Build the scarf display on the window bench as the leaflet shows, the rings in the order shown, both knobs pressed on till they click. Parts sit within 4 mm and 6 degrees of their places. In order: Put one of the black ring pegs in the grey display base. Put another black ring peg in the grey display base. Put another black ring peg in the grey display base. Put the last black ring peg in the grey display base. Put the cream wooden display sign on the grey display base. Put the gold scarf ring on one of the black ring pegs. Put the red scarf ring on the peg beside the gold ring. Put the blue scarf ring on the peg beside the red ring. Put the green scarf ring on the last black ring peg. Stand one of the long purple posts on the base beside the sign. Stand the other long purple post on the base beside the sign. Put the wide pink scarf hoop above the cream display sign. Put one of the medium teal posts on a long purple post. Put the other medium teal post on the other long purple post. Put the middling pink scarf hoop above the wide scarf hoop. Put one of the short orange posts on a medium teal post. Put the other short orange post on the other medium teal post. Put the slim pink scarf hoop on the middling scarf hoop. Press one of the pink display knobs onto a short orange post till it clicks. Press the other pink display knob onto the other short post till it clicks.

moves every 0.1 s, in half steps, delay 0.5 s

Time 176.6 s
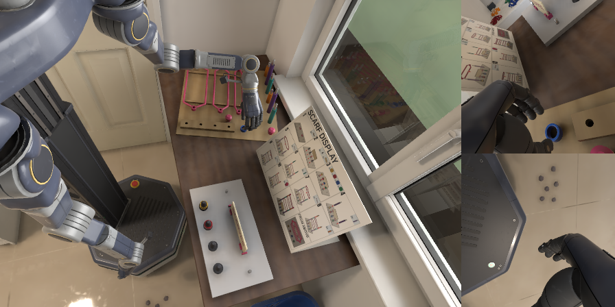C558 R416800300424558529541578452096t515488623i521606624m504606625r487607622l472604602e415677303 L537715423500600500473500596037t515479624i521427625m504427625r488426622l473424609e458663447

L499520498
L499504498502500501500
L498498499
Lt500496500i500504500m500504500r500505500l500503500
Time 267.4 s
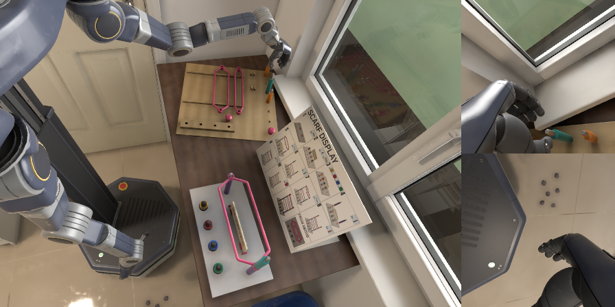C558 R415800298420558518547578458096t515488623i521606624m504606625r487607622l472604602e414677301 L568684478500600499409499459031t515476624i521430626m504430626r488430622l473428609e468645451

hold
L499522497
L500548496
L500558496501500498500
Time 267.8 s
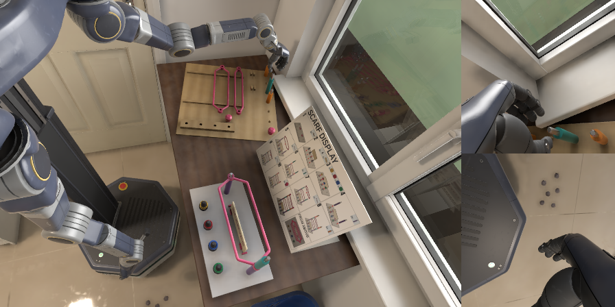C558 R415800298420558518547578458096t515488623i521606624m504606625r487607622l472604602e414677301 L568691482500600500410500457031t515476624i521430626m504430626r488430622l473428609e469646450

L499554497
L497548497
L496538498
L498520499
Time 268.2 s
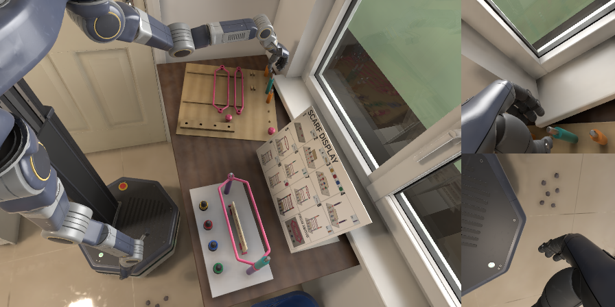C558 R415800298420558518547578458096t515488623i521606624m504606625r487607622l472604602e414677301 L568693482500600500410500456031t515476624i521430626m504430626r488430622l473428609e469646450

L499504497
hold
Lt500496500i500505500m500505500r500504500l500504500
Lt500495500m500506500r500505500l500505500
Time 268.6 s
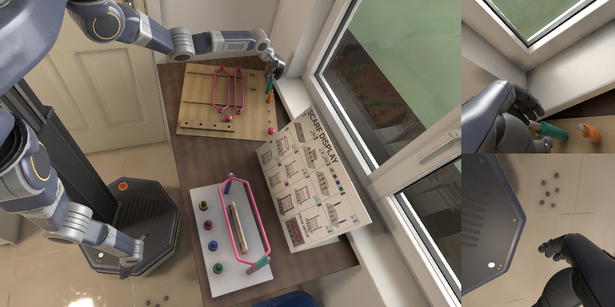C558 R415800298420558518547578458096t515488623i521606624m504606625r487607622l472604602e414677301 L569706481500600500410500456031t515476624i521430626m504430626r488430622l473428609e470648447

Li500506500m500506500r500505500l500505500
Lt500496500i500506500m500506499r500505500l500505500
Lt500496500i500506500m500506500r500505500l500505500
Li500506500m500506500r500505500l500505500
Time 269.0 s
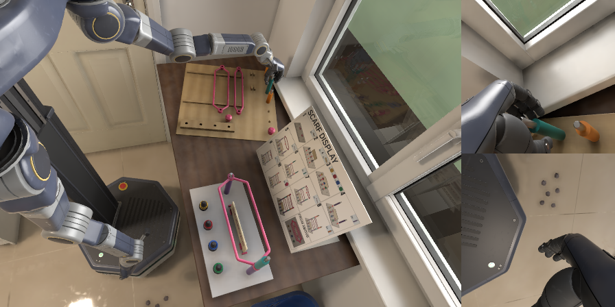C558 R415800298420558518547578458096t515488623i521606624m504606625r487607622l472604602e414677301 L569709481500600500410500456031t515476624i521430626m504430626r488430622l473428609e471648446

Lt500501500i500506500m500503500r500505500l500505500
Lt500499499i500502499r500507500l500507500
Lt501492498i500502499m500502499r500507500l500506500
Lt501486496i500504498m500503498
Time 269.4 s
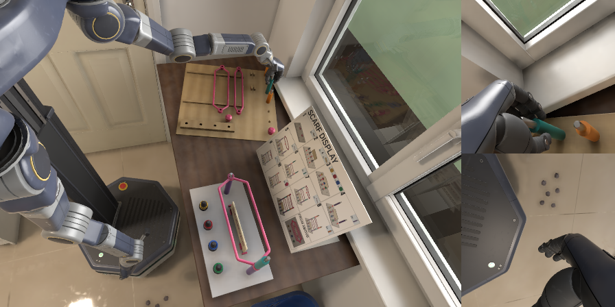C558 R415800298420558518547578458096t515488623i521606624m504606625r487607622l472604602e414677301 L569709481500600500410500456017t515471624i521438626m504438625r488436622l473435609e471648446

Lt501488497l500502500
L496492498
L498486499t500491498
L498482499m501504499
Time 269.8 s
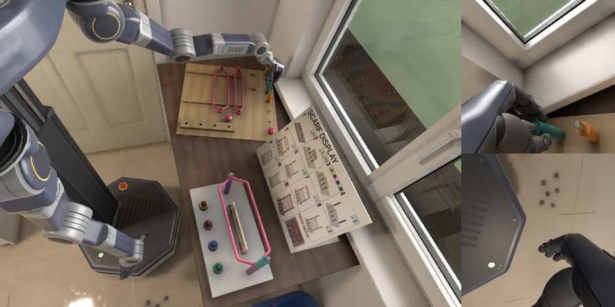C558 R415800298420558518547578458096t515488623i521606624m504606625r487607622l472604602e414677301 L569709481500600500410500456014t515471624i521442625m504441626r488445622l473443609e471648446

L498480499
L496486498
hold
hold
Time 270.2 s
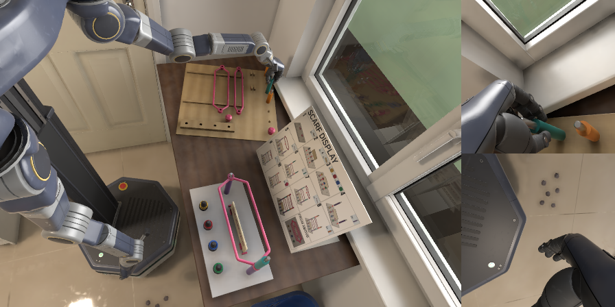C558 R415800298420558518547578458096t515488623i521606624m504606625r487607622l472604602e414677301 L568708481500600500410500456012t516468624i521442625m503441625r488447622l473445609e470648446

hold
L498468495500504500500e494494513
L495436487500510500500
L489418469500514500500
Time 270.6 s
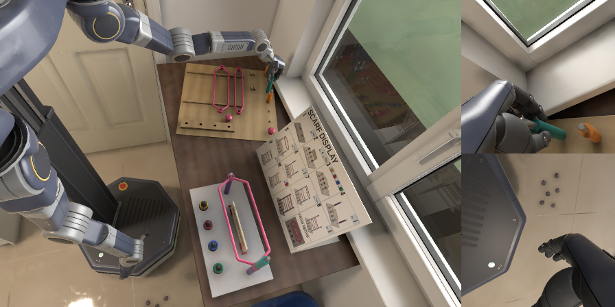C558 R415800298420558518547578458096t515488623i521606624m504606625r487607622l472604602e414677301 L568705481500600500410500456012t515468624i521442625m504440626r488447622l473445609e470648447

L484414447500518500500
L480422430500520500500t501489497i499507498m500506498
L476436415500520500500t501488496m500506497
L473448407502522501500t501487496i499508497
L472456403499522502500e489512495
